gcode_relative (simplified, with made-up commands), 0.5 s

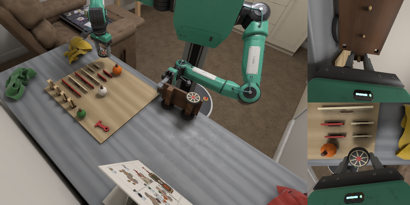R 393 -479 87, 1 1 -100, -21 -98 -1, 67. L 516 -97 67, 96 -27 0, 0 -1 100, 28. Camera 1125 46 724, -61 -17 -78, -34 94 6

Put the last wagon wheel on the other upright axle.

T1 G91 G1 X19.2 Y55.6 Z75.0 A0.0 B0.0 C0.0 S57.1
T2 G91 G1 X0.0 Y0.0 Z0.0 A0.0 B0.0 C0.0 S0.0
